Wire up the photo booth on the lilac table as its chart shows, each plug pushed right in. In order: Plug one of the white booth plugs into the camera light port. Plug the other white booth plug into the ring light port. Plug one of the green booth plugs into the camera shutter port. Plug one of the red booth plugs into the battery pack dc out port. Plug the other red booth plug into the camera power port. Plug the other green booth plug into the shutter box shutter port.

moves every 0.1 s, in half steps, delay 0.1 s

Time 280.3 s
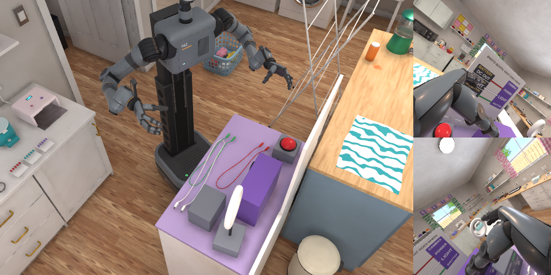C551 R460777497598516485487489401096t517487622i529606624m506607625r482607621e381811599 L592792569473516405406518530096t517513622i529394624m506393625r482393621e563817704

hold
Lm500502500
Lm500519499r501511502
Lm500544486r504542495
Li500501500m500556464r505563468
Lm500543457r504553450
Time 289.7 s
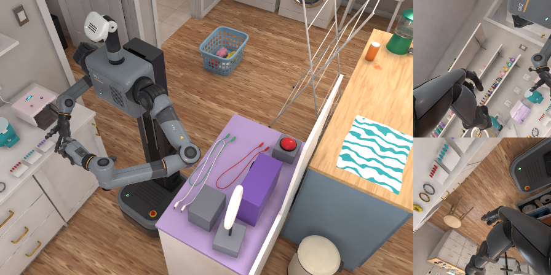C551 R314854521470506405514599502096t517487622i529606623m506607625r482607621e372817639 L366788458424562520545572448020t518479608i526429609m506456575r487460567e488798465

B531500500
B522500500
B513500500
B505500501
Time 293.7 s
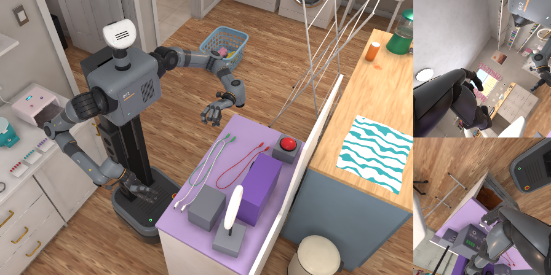C551 R444854449593506463500599514096t517487622i529606623m506607625r482607621e331817516 L511788496475562426555572541020t518479608i526429609m506456575r487460567e514798618

hold
hold
L500500500
hold
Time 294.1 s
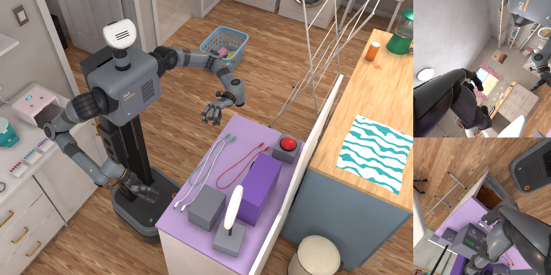C551 R445854449593505464500599514096t517487622i529606623m506607625r482607621e332817514 L511788497476562425555572542020t518479608i526429609m506456575r487460567e513798620

hold
R500502500 L500502500
R500508500e500508500 L500508500e500508500
R500518500e500520500 L500518500e500520500
R500528500e500530500 L500528500e500530500
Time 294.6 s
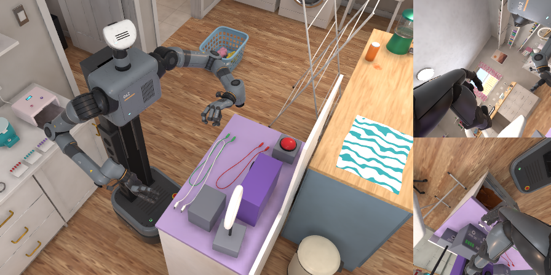C551 R445855449593505464500599514096t517487622i529606623m506607625r482607621e332817514 L511789497476562425555572542020t518479608i526429609m506456575r487460567e513799620

R500534500e500536500 L500536500e500536500
R500542500e500540500 L500542500e500540500
R500552500e500542500 L500550500e497544500
R500550500e501542499 L500550500e497544500
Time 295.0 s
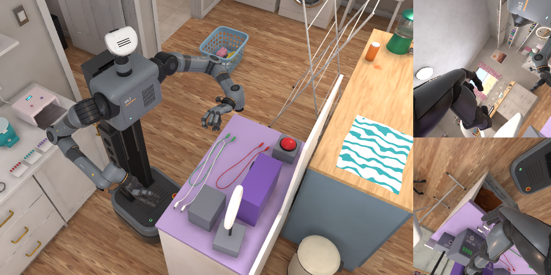C551 R445863449593506464500599514096t517487622i529606623m506607625r482607621e332825514 L511797497476562425555572542020t518479608i526429609m506456575r487460567e513807620

R500542500e500542500 L500542500e499542501
R500542500e500542500 L500542500e500542500
R500542500e500542500 L500542500e500542500
R500538500e500542500 L500538500e500540500
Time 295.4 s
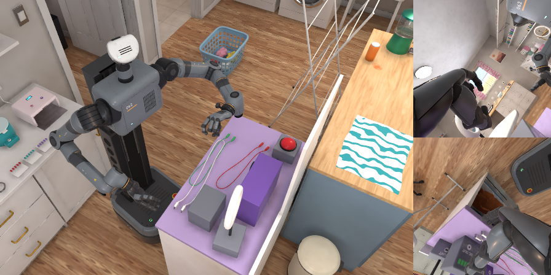C551 R445874449593506464500599514096t517487622i529606623m506607625r482607621e332834514 L512809497476562425555572542020t518479608i526429609m506456575r487460567e513817620

R500538500e500542500 L500538500e500540500
R500542500e500542500 L499542501e500542500
R500542500e500542500 L499540501e500542500
R500542500e500542500 L500540500e500542500
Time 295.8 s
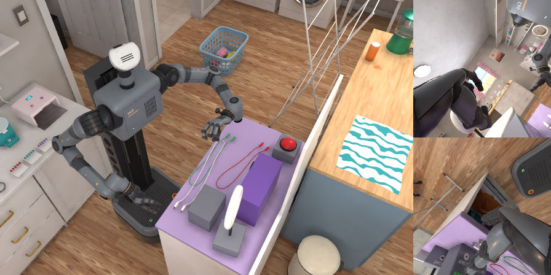C551 R445882449593505464500599514096t517487622i529606623m506607625r482607621e332844514 L512816497476562425555572542020t518479608i526429609m506456575r487460567e513826620

R500542500e500540500 L500542497e501542499
R500540500e500540500 L499542499e501540499
R500540500e500540500 L500540500e500540500
R500540500e500540500 L500540500e500540500
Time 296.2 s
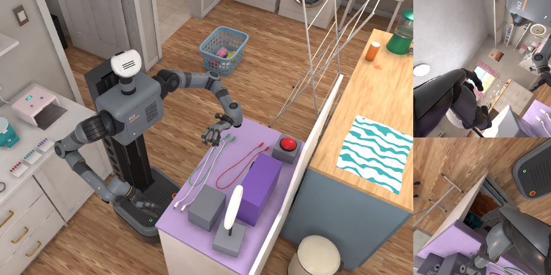C551 R445892449593505464500599514096t517487622i529606623m506607625r482607621e332853514 L511827497476562425555572542020t518479608i526429609m506456575r487460567e513835620

R500538500e500540500 L500538500e500538500
R500536500e500540500 L500536500e500538500
R500540500e500540500 L500540500e500540500
R499542501e500540500 L500542500e500540500
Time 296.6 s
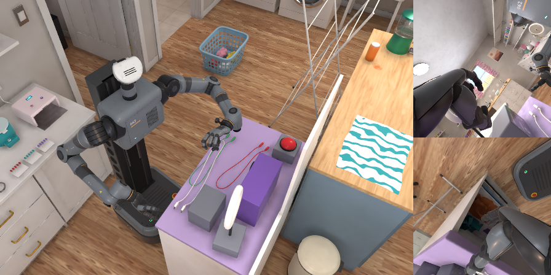C551 R445901449593505464500599514096t517487622i529606623m506607625r482607621e332862514 L511835497476562425555572542020t518479608i526429609m506456575r487460567e513844620

R500540500e500540500 L500542500e500540500
R500538500e500540500 L500538500e500540500
R500538500e500540500 L500538500e500540500
R500536500e500540500 L500534500e500538500
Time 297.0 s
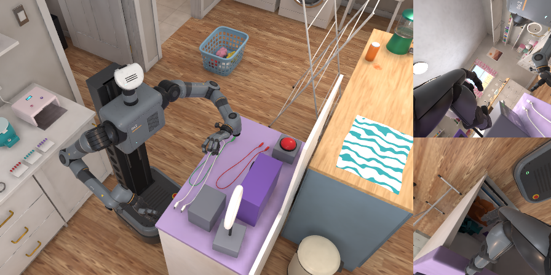C551 R445909449593505464500599514096t517487622i529606623m506607625r482607621e332870514 L512843497476562425555572542020t518479608i526429609m506456575r487460567e513853620

R500528500e499538501 L499528501e503534500
R500518500e499528501 L499518501e503524500
L500508500
hold
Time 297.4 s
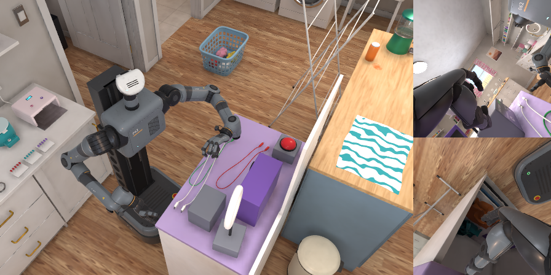C551 R445915449593505464500599514096t517487622i529606623m506607625r482607621e332878515 L511849497475562425555572542020t518479608i526429609m506456575r487460567e513860620

hold
hold
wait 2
L493502496497504494500
L480506491496508484500
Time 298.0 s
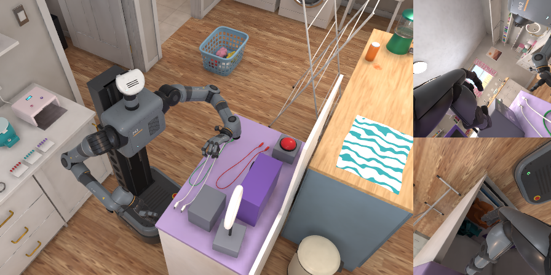C551 R445915449593505464500599514096t517487622i529606623m506607625r482607621e332878514 L511850497476562425555572542020t518479608i526429609m506456575r487460567e513860619

L464512485492516471500
L448516477488524459500
L436522473483530447500
L424526470478538436500
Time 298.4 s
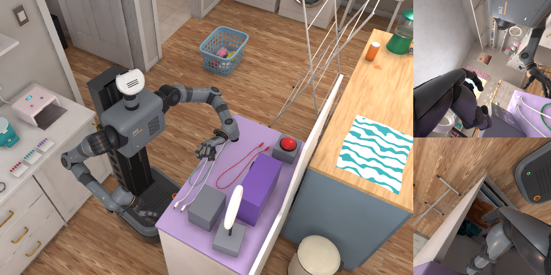C551 R445915449593505464500599514096t517487622i529606623m506607625r482607621e332878514 L504852493480562424573561530020t518479608i526429609m506456575r487460567e516860615

L415532468474548426500e526502431
L410536469470556419500
L409540471466564411500
L412544474463572406500
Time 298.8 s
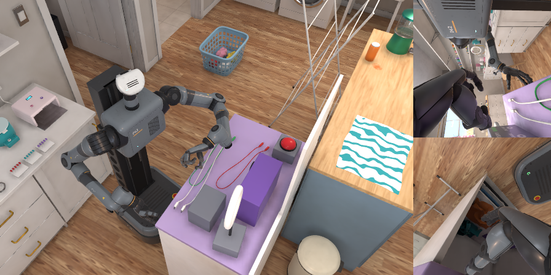C551 R445915449593506464500599514096t517487622i529606623m506607625r482607621e332878515 L486859486485556418599513491020t518479608i526429609m506456575r487460567e521860601

L417548476460580400500
L427548481460586397500
L440546483465590396500
L454544483469592394500
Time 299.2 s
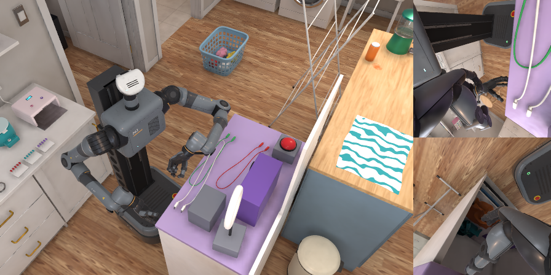C551 R445915449593506464500599514096t517487622i529606623m506607625r482607621e332878515 L467869480472546415558438447020t518479608i526429609m506456575r487460567e527853580

L471540484473592393500e498438402
L486534483477588395500
L498524480483582398500
L506514480490576402500e481424424
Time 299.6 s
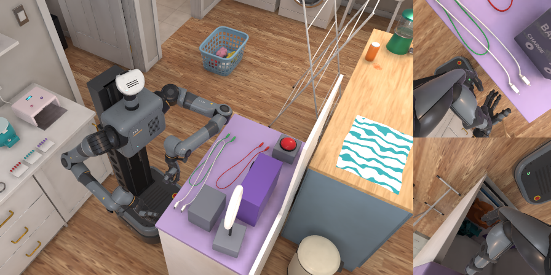C551 R445915449593506464500599514096t517487622i529606623m506607625r482607621e332878515 L460878477459556428468417454020t518479608i526429609m506456575r487460567e528839560

L513504479494566406500e476436434
L516496479495556414500e472440444
L518490481496546424500e472440453
L516486482498538433500e473450462
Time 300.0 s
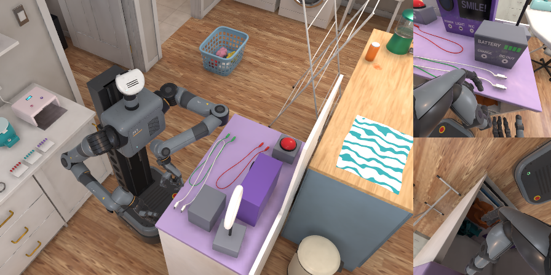C551 R445915449593505464500599514096t517487622i529606623m506607625r482607621e332878514 L463881473476580445404472502020t518479608i526429609m506456575r487460567e523824545

L513484485499528446500e480462473
L510488490498520460500e481474480
L507492493501512475500e489482488
L503496497500504489500
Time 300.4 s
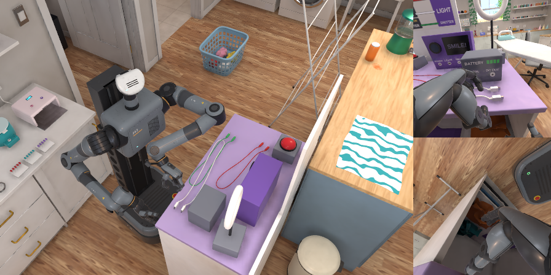C551 R445915449593505464500599514096t517487622i529606623m506607625r482607621e332878514 L466878470496585447403511524020t518479608i526429609m506456575r487460567e518815539

hold
L499500501500500500500
hold
hold
Lt505484502i499507502
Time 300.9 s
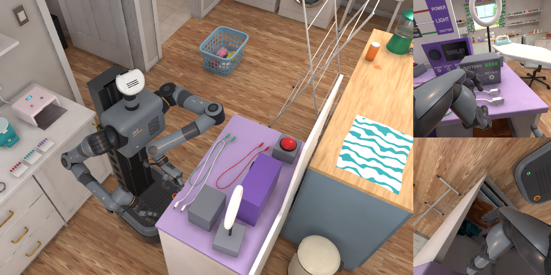C551 R445915449593505464500599514096t517487622i529606623m506607625r482607621e332878514 L467878469502585447406519527020t518479608i526429609m506456575r487460567e517814538

Lt504478501i499507503
Lt504476499i499505503
Lt503476495i500500503
Lt502483497i500497504
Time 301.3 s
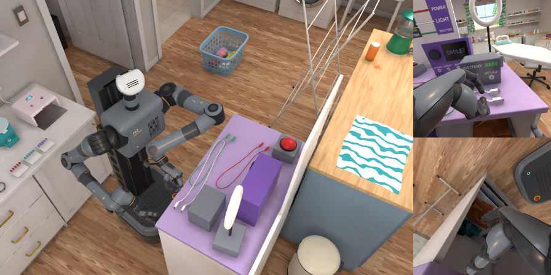C551 R445915449593505464500599514096t517487622i529606623m506607625r482607621e332878514 L467878469502585447406519527000t522457608i526435612m506456575r487460567e517814538

Lt502489499i500496503
Lt500497503i500496503
Lt500500505i500496503
Lt499502506i500497503
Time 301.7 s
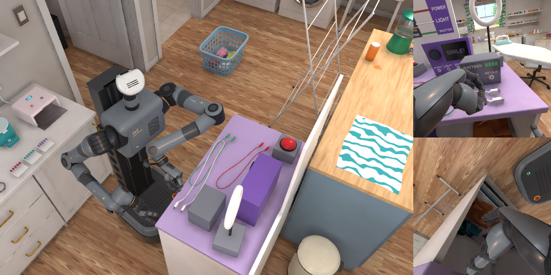C551 R445915449593505464500599514096t517487622i529606623m506607625r482607621e332878514 L467878469502585447406519527000t524444607i526430616m506456575r487460567e517814538

Lt499502505i500496503
Lt499502504i500496502
Lt500502503i501496502
L501502499t500502503i500496502
L502512487500502500500i500496502
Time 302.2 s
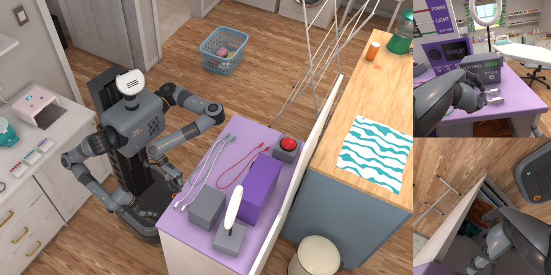C551 R445915449593505464500599514096t517487622i529606623m506607625r482607621e332878514 L467878469502585447406519527000t523447614i526425620m506456575r487460567e517814538

L502520476500506500500t499502503i500496502
L502524470500508500500t499504503i500496502
L504524472500506500500t499504503i500496502
L502526479500504500500i501495502
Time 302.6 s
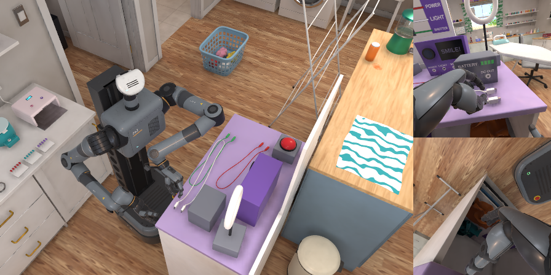C551 R445915449593506464500599514096t517487622i529606623m506607625r482607621e332878514 L468881465500585447407519531000t522450619i527419623m506456575r487460567e517816537

L499526484i500495501
L500516492
hold
hold
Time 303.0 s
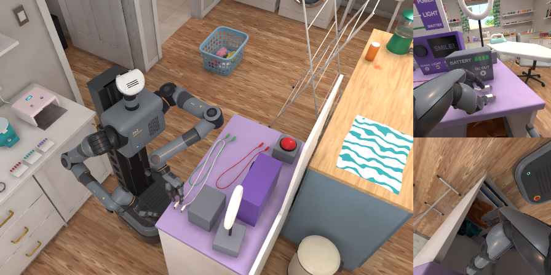C551 R445915449593506464500599514096t517487622i529606623m506607625r482607621e332878514 L468886461499585448407519532001t521453620i527413625m506456575r487460567e516818535

hold
L500500500
hold
L500502500500506500500
L501502499500512500500
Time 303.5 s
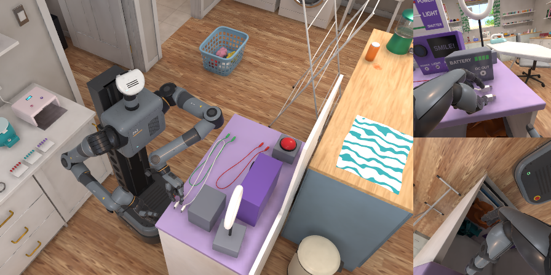C551 R445915449593505464500599514096t517487622i529606623m506607625r482607621e332878514 L468886461498585447407519533002t521453620i527413625m506456575r487460567e516818535

R500500500 L504502499500512500500
L504502499500512500500
L501504499500514500500
L501504499500514500500
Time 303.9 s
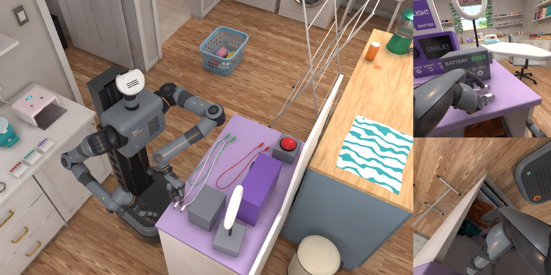C551 R445915449593505464500599514096t517487622i529606623m506607625r482607621e332878514 L468887461493585448411519542002t521453620i527413625m506456575r487460567e518817538

L503506500
L503508500
L500510500
L499512499
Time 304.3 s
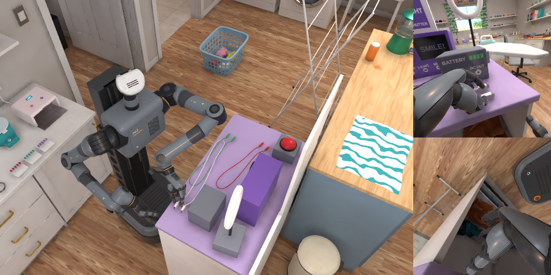C551 R445915449593505464500599514096t517487622i529606623m506607625r482607621e332878514 L469888461491585448413519546002t521453620i527413625m506456575r487460567e519817540

L500512500
L500510500
L500510500
L500512500
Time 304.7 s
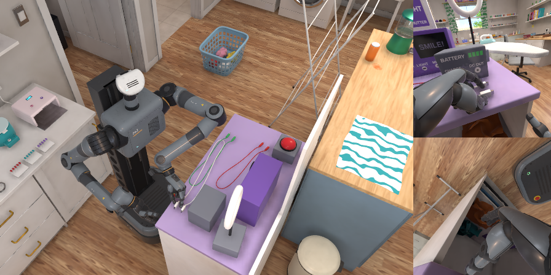C551 R445915449593505464500599514096t517487622i529606623m506607625r482607621e332878514 L468891460491585448413519546001t522452620i527413625m506456575r487460567e519818539

L500498500
Lt498504502
Lt498504502
Lt500501501
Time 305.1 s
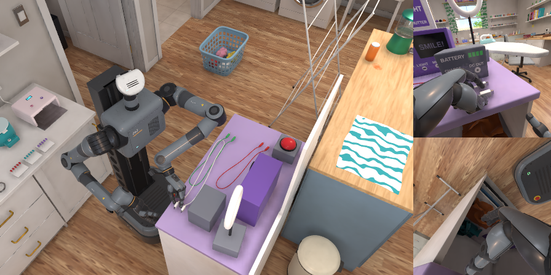C551 R445916449593506464500599514096t517487622i529606623m506607625r482607621e332878514 L468891460491585448413519546001t522452620i527413625m506456575r487460567e519818539

hold
hold
L503502500t500501500i499513500
Lt500501499i499509502
Li499508502
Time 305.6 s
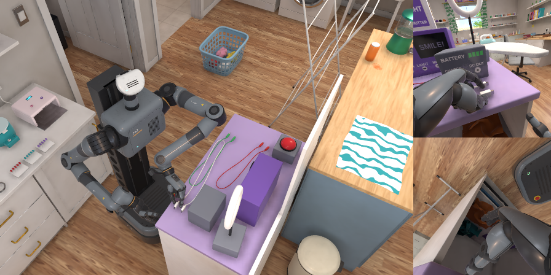C551 R445915449593505464500599514096t517487622i529606623m506607625r482607621e332878514 L468891461491585448413519546001t522452621i527413625m506456575r487460567e519818540

L500500500t499499498i499508502
Lt499498498i499511500
Lt499499500i499513499
Lt500500501i499515497
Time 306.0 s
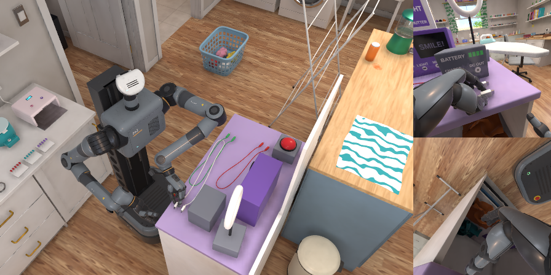C551 R445915449593505464500599514096t517487622i529606623m506607625r482607621e332878514 L469891461491585448413519546000t521452619i526427627m506456575r487460567e519818540

Lt501500503i499516497
Lt502499502i499517496
Lt503497501i499517495
Lt503495500
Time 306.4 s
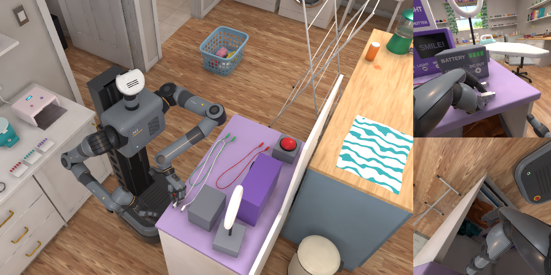C551 R445915449593505464500599514096t517487622i529606623m506607625r482607621e332878514 L469890461491585448413519546000t521454622i525433627m506456575r487460567e519818540

Lt503493497
hold
Lt504496497
Lt507487490
